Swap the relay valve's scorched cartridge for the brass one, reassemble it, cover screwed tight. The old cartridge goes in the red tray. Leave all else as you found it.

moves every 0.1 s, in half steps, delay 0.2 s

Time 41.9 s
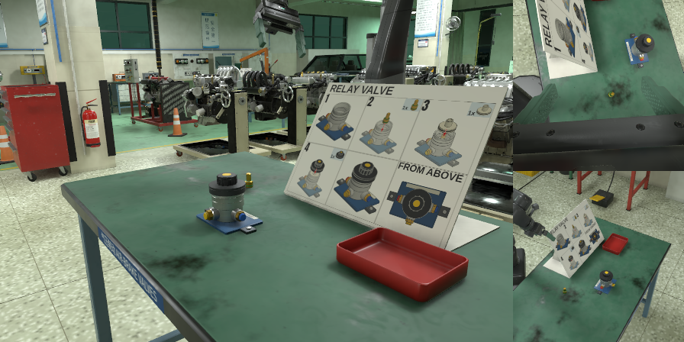C515 R519492517509580441413478456110e606437560

hold
R496502486503504497500
R489504469509508492500
R479512447513514485500
R471520430518518483500
R468528421522522482500
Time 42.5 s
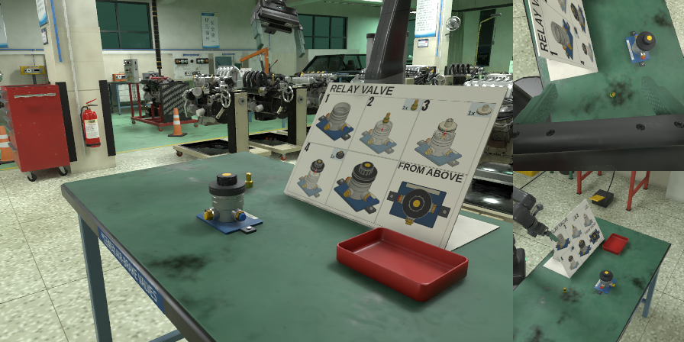C515 R517493512510582444410483459110e604437560

R468532419522524484500
R468536419521524486500
R468538421523526486500
R466542420524526489500
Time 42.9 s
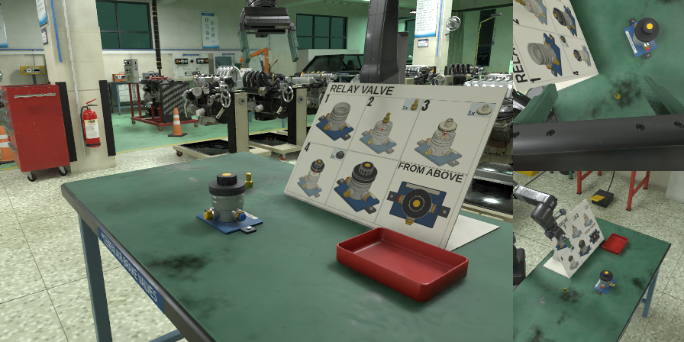C515 R510499495514589456404502473110e591437554

R466544420524526491460
R467548418523528494460
R467550418522528496460
R467552418523528499500
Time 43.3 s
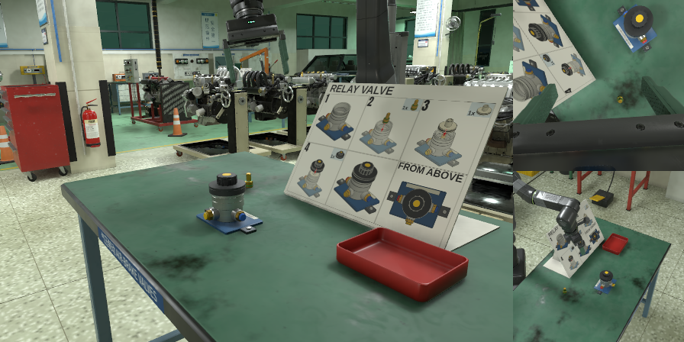C515 R502508478514595471401513494110e576441541

R464554420523530501460
R466556420522530505472
R465558422519530506500
R468562427519528508500
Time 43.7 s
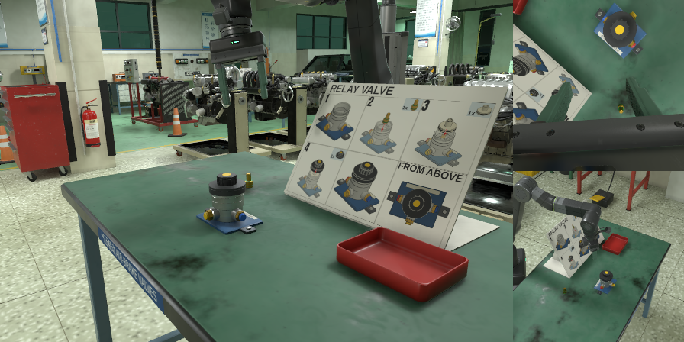C515 R494520460510598486403513519068e564449524

R470564434516526509500
R477554451512522510500
R487540475506516508500
R496522492503508505500
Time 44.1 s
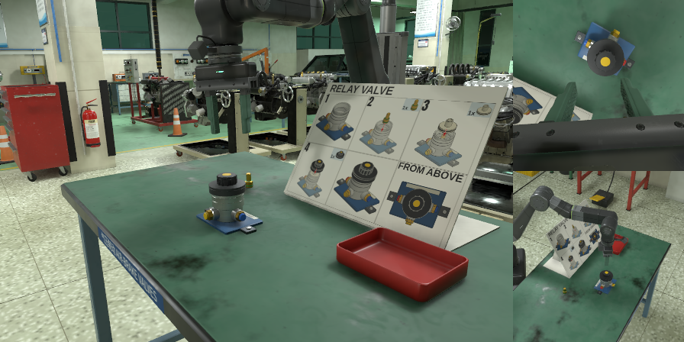C515 R487534444503600498408504539056e556461507

hold
hold
hold
hold
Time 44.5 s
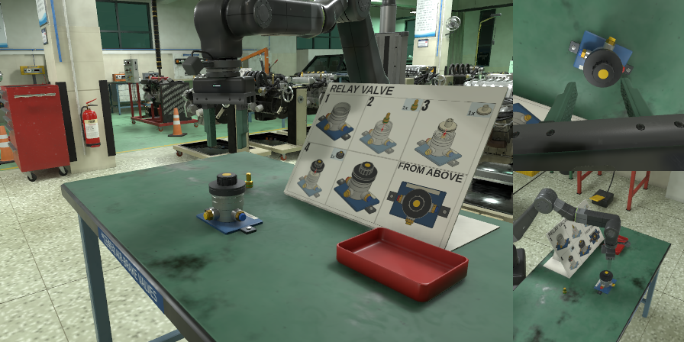C515 R485539442500600500410500544056e554464502

hold
R504496501
R506496502
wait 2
R501504504
R496528511500502500500
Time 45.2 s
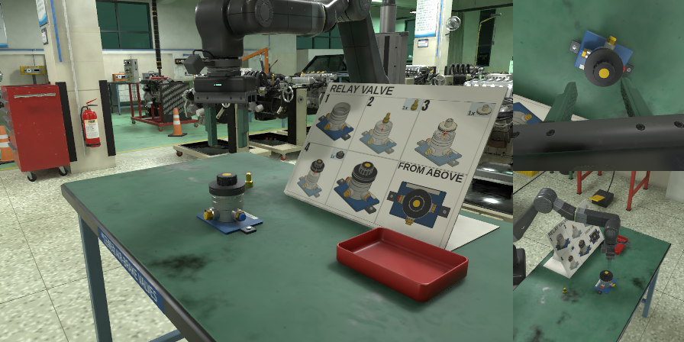C515 R486538442500600500410500544056e554464502

R492556519
R496568513499502502500
R500564506
R504550501
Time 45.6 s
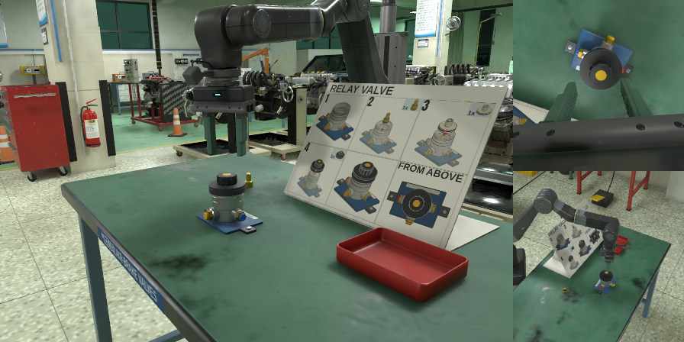C515 R484545444501600500411500545056e553465502

R502534501
R502516501
hold
hold
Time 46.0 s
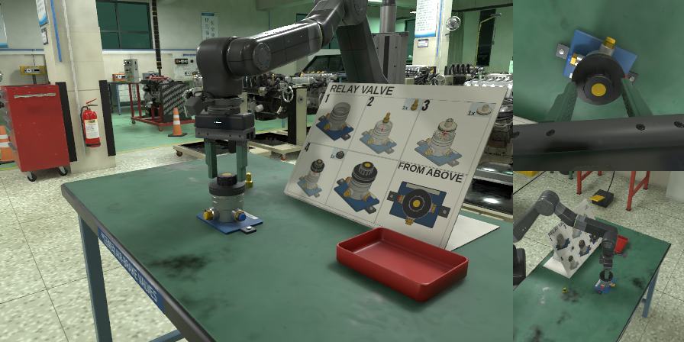C515 R484557445500600500411500546056e552467501

R501496503500500500460
R501498503500500500460
R502498501500500500460
hold
R502498501500500500463
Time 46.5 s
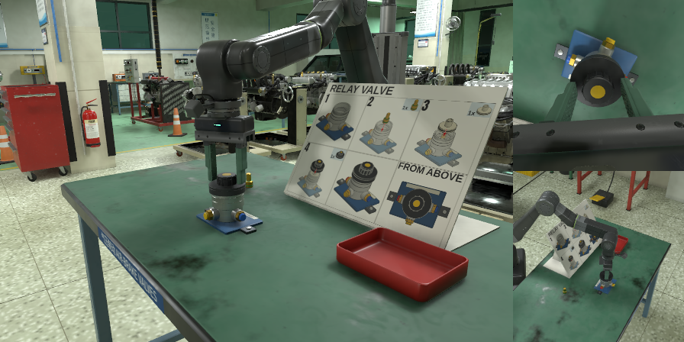C515 R484557445500600500411500546046e551467501

hold
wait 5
R502498501500454500500
R502498501500408500500
R502498501500388500500
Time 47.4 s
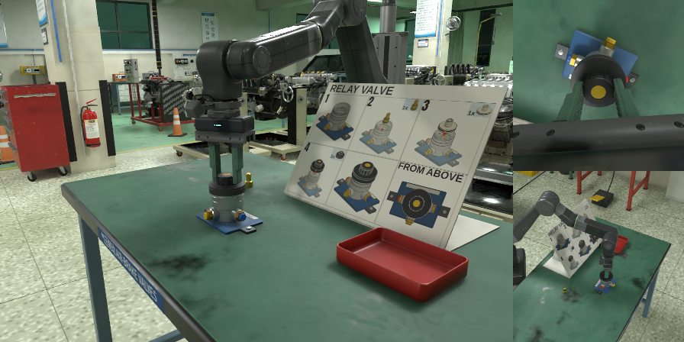C515 R484557445500600500409500542037e551467501

R502498501500386500500
R502498501500388500500
R502498501500390500500
R502498501500390500500
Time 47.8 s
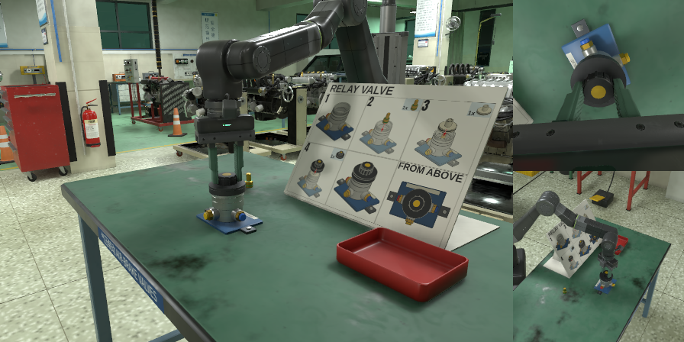C515 R484557445500600500408500462037e551467501

R502498501500388500500
R504498501500388500500
R504498501500390500500
R504498501500390500500
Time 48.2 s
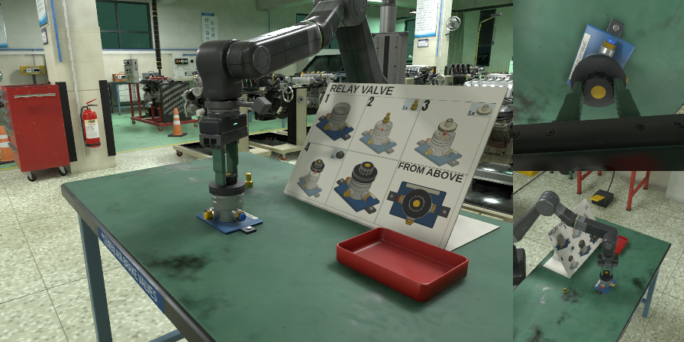C515 R484557445500600500466500406037e551467501

R504498501500388500500
R503498503500388500500
R503498503500390500500
R503498503500390500500
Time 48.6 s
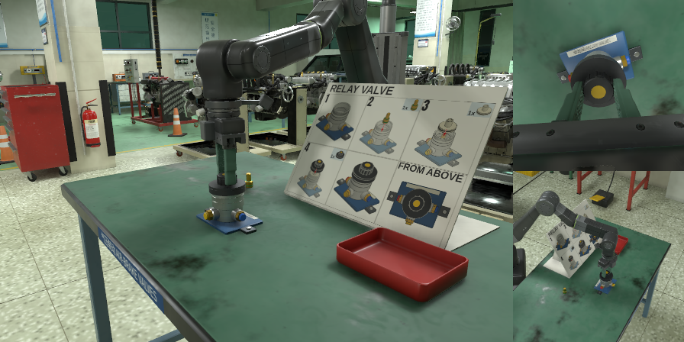C515 R484557445500600500547500412037e552467501

R503498503500388500500
R503498503500388500500
R503498503500390500500
R503498503500390500500
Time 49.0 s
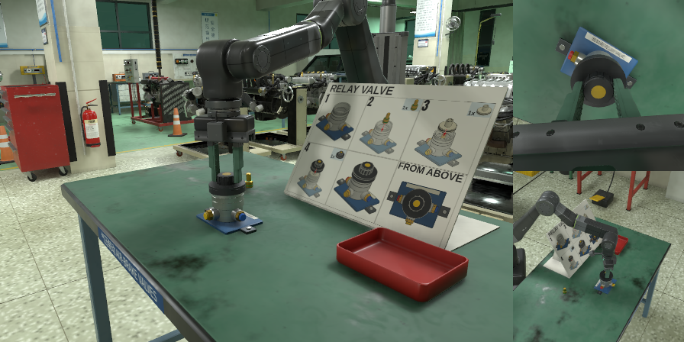C515 R484557445500600500597500476037e552467501

R503498503500388500500
R501498503500388500500
R501498503500390500500
R501498503500390500500
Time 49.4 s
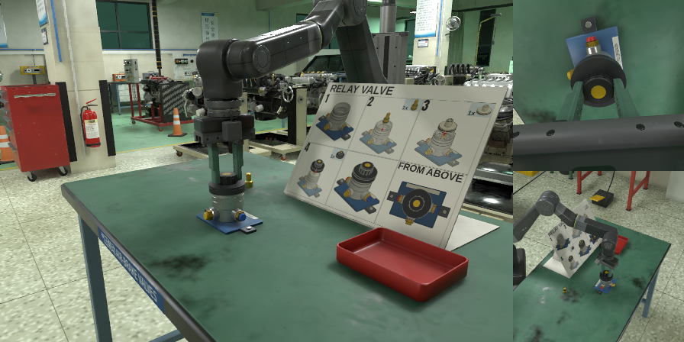C515 R484557445500600500583500556037e552467501

R501498503500388500500
R501498503500388500500
R501498503500390500500
R501498503500390500500
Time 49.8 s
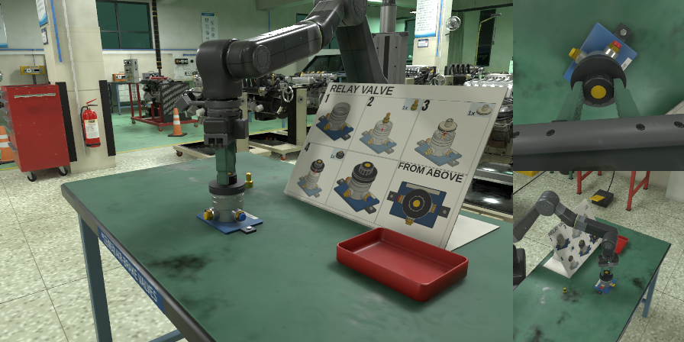C515 R484557445500600500514500599037e552467501

R501498503500396500510
R501498503500436500509
R501498503500478500500
R502498501
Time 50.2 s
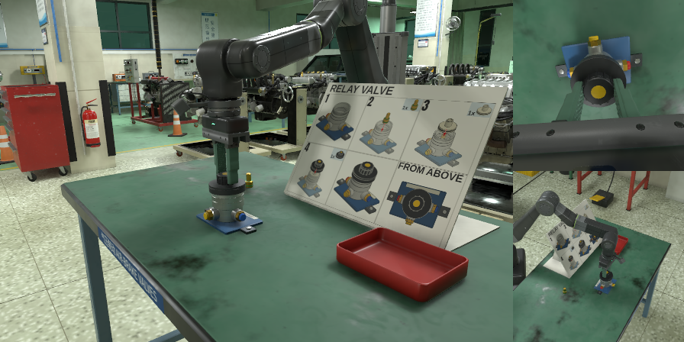C515 R484557445500600500441500581041e551467501

R502498501499508502500
R504498501499546502500
R504498501500588500500
R502498501500608500500
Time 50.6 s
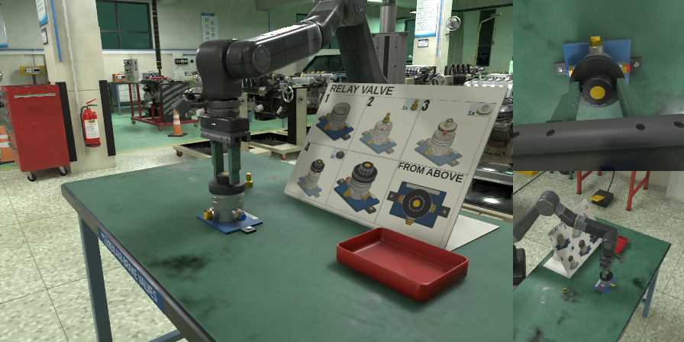C515 R484557445500600500444500583046e552467501

R502498501500610500500
R502498501500610500500
R502498501500610500500
R502498501500612500500
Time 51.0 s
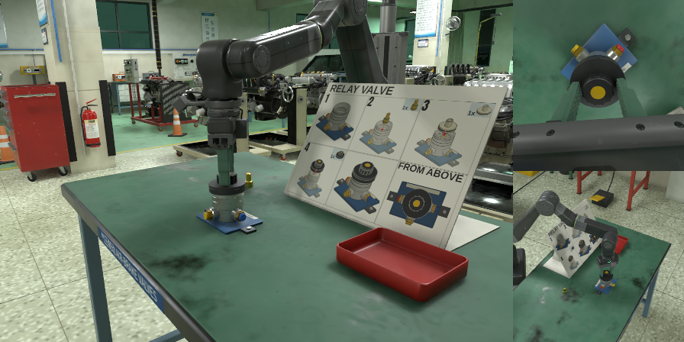C515 R484557445500600500519500598046e552467501

R504498501500612500500
R504498501500610500500
R502498501500610500500
R502498501500612500500
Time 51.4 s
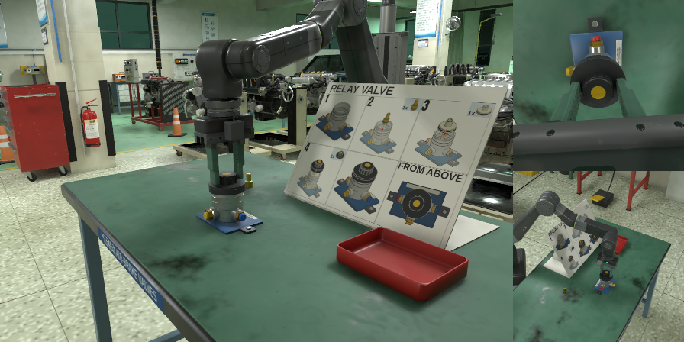C515 R484557445500600500586500551046e551467501

R501498503500612500500
R501498503500610500500
R502498501500610500500
R502498501500612500500
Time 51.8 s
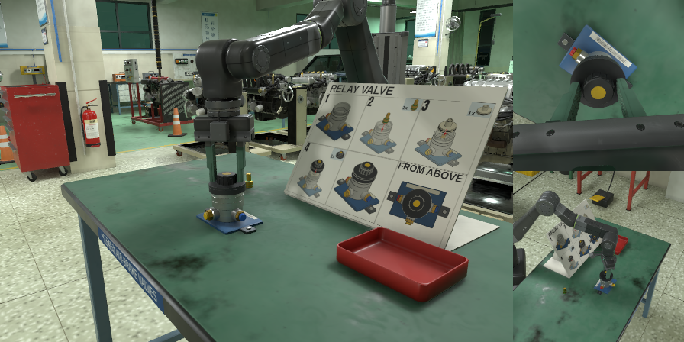C515 R484557445500600500596500471046e551467501

R502498501500612500500
R502498501500610500500
R504498501500610500500
R504498501500610500500
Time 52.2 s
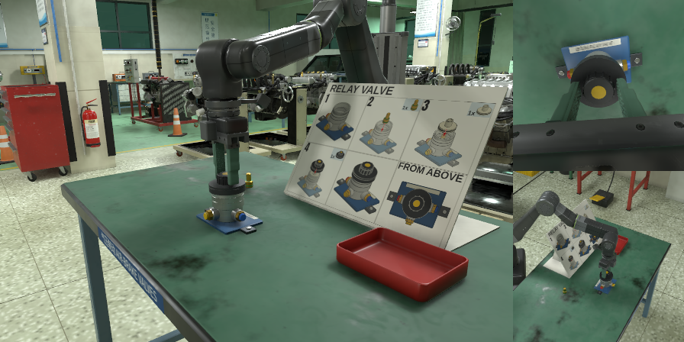C515 R484557445500600500542500409046e551467501

R501496503500610500500
R501498503500612500500
R502498501499612502500
R502498501499610502500
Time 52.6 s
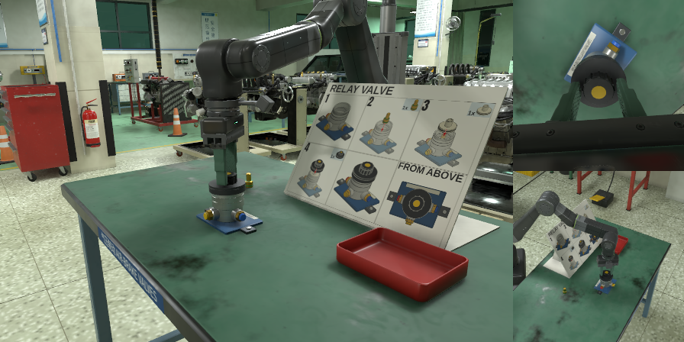C515 R484557445500600500462500408046e551467501

R502498501500610500500
R501498503500612500500
R502498501500612500500
R504498501500610500500
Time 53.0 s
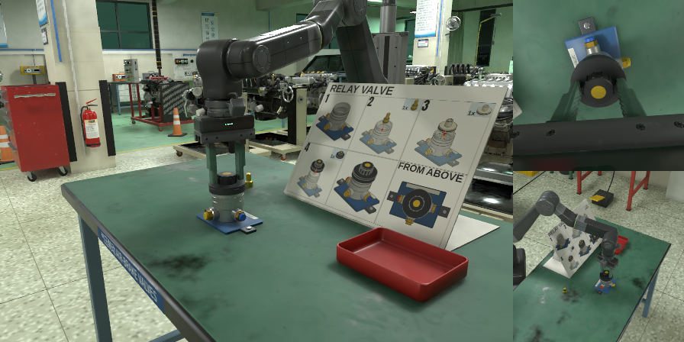C515 R484557445500600500406500467046e552467501

R504498501500602500500
R502498501499564502500
R502498501499524502500
hold
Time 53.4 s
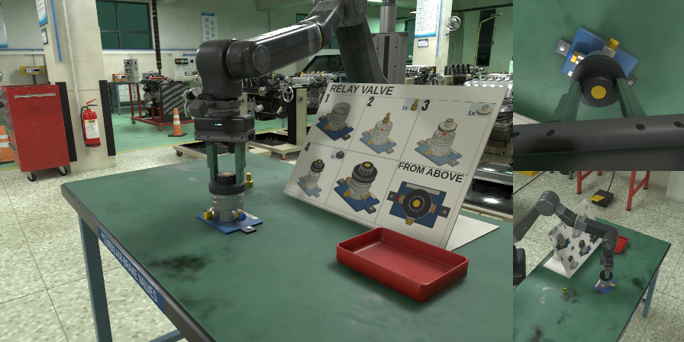C515 R484557445500600500409500542046e551467501

R501498503500500500460
R501498503500498500460
R502498501500498500460
R502498501500500500500
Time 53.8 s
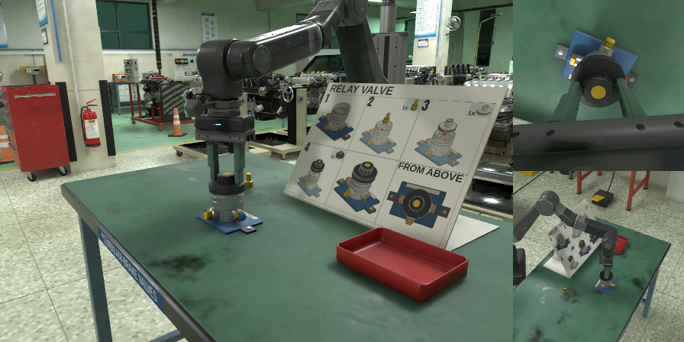C515 R484557445500600500411500546046e552467501

hold
R501498503500500500490
R502498501500500500490
R502498501500500500490
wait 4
R501498503500454500500
R501498503500408500500
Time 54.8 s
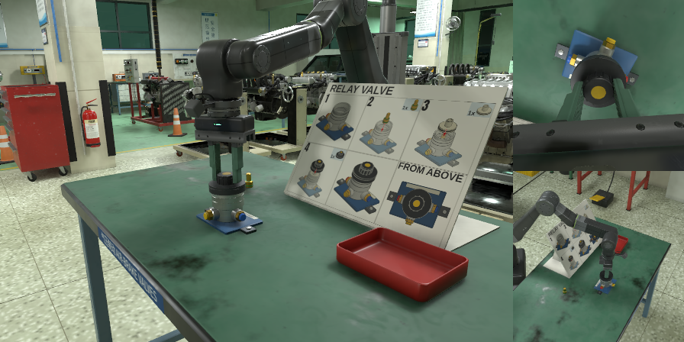C515 R484557445500600500411500546037e552467501

R501498503500390500500
R502498501500390500500
R502498501500390500500
R502498501500388500500
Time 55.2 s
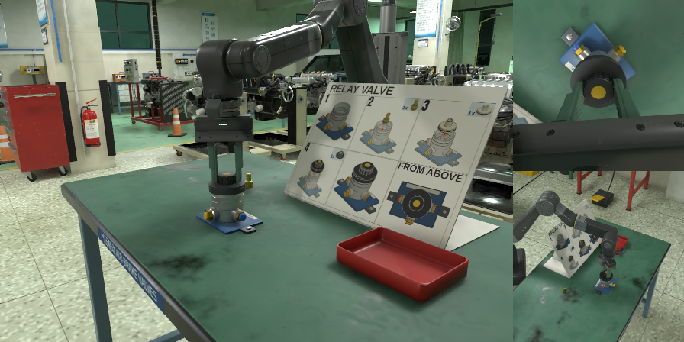C515 R484557445500600500400500493037e552467501

R502498501500388500500
R502498501500388500500
R502498501500390500500
R501498503500390500500
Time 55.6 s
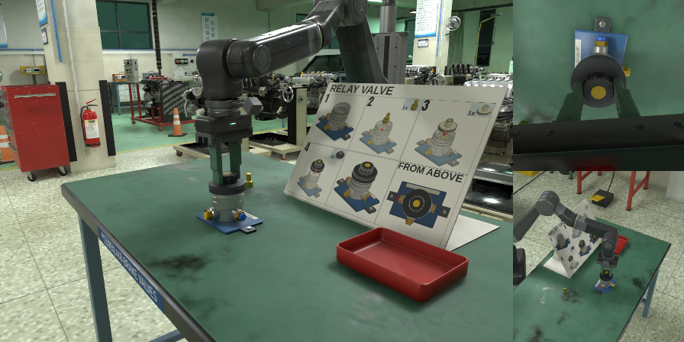C515 R484557445500600500439500421037e552467501

R501498503500388500500
R503498503500388500500
R504498501500390500500
R504498501500390500500
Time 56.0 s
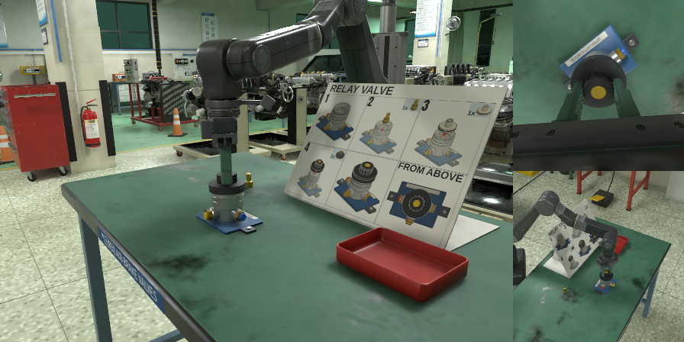C515 R484557445500600500518500402037e552467501

R503498503500388500500
R503498503500388500500
R501498503500390500500
R501498503500390500500
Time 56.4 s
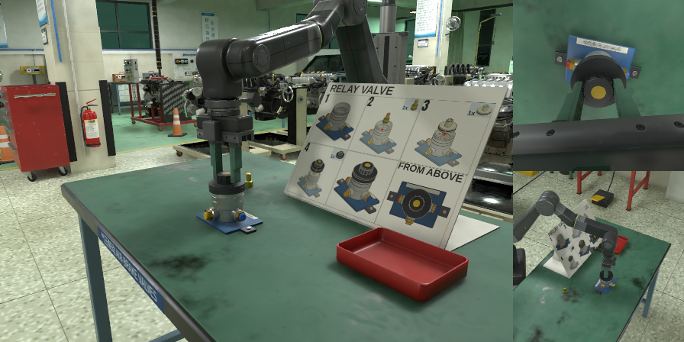C515 R484557445500600500585500447037e552467501

R501498503500388500500
R503498503500388500500
R503498503500390500500
R501498503500390500500
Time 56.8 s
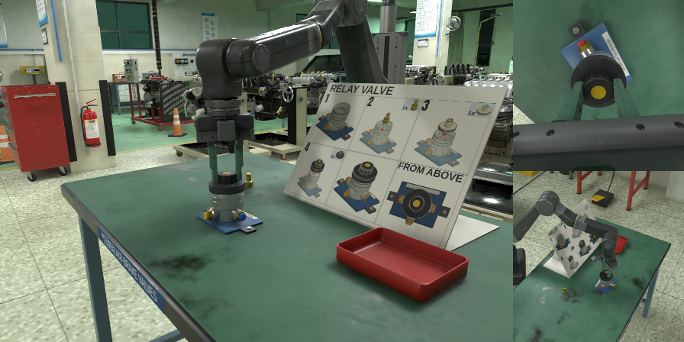C515 R484557445500600500596500527037e552467501

R501498503500388500500
R501498503500388500500
R501498503500390500500
R501498503500390500500
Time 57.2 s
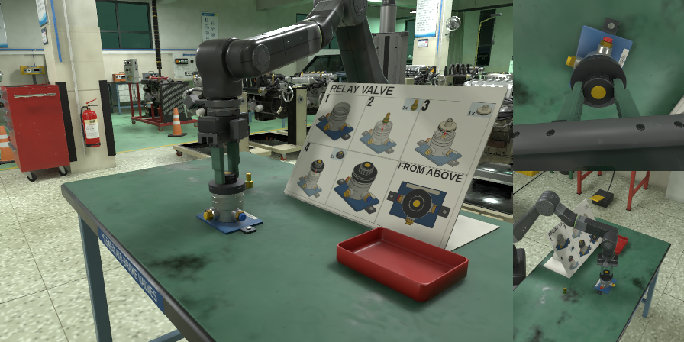C515 R484556445500600500544500590037e552467501

R501498503500388500500
R501498503500396500510
R501498503500436500509
R501498503500478500500
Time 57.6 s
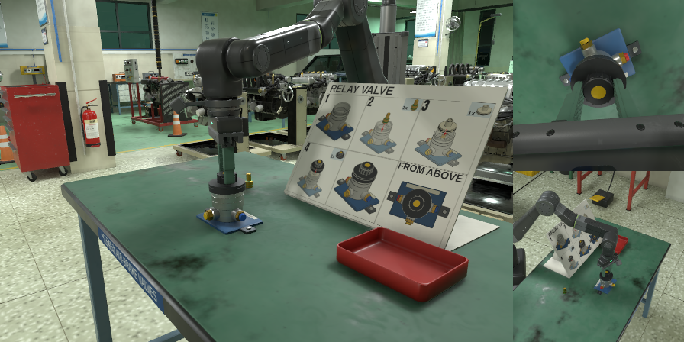C515 R484556445500600500463500593037e552467501

R501498503500496500500
R502498501500508500500
R504498501500548500500
R504498501500588500500
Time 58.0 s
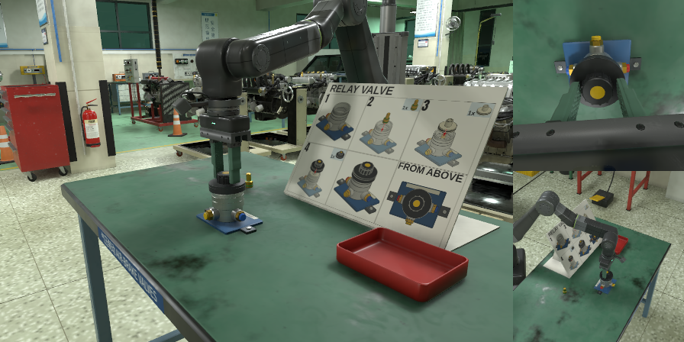C515 R484556445500600500438500578046e551467501

R502498501499606502500
R502498501499610502500
R502498501500612500500
R502498501500612500500
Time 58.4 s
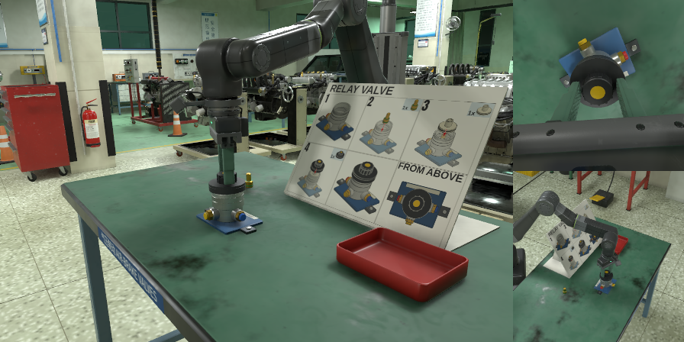C515 R484556445500600500488500599046e552467501

R502498501500610500500
R504498501500610500500
R502498501500612500500
R502498501500612500500
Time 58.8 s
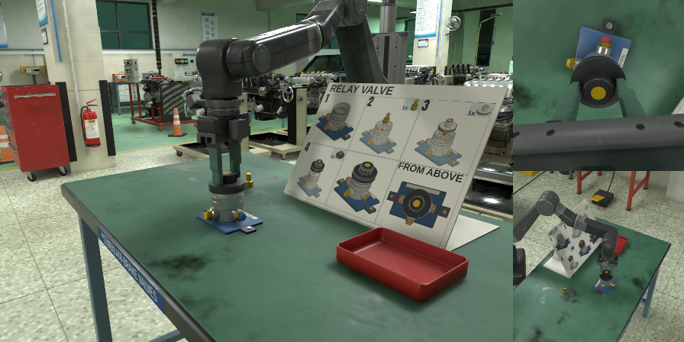C515 R484556445500600500565500576046e552467501

R502498501500610500500
R503498503500610500500
R503498503500612500500
R502498501500612500500
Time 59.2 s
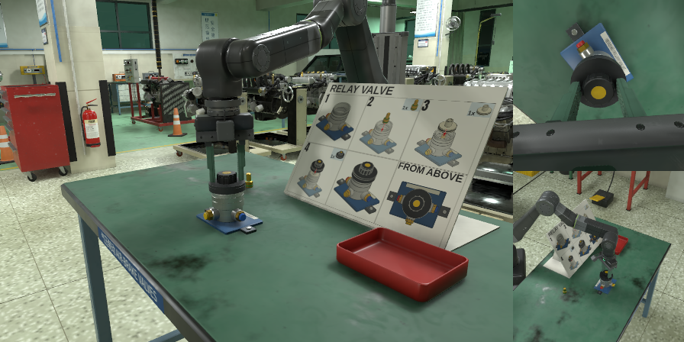C515 R484556445500600500600500502046e551467501

R502498501500610500500
R502498501500610500500
R502496501500610500500
R502498501500612500500
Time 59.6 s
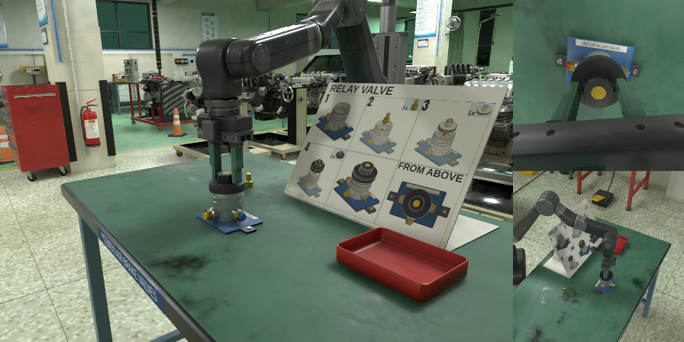C515 R484557445500600500568500427046e551467501

R502498501500612500500
R501498503500610500500
R503498503499610502500
R504498501499612502500
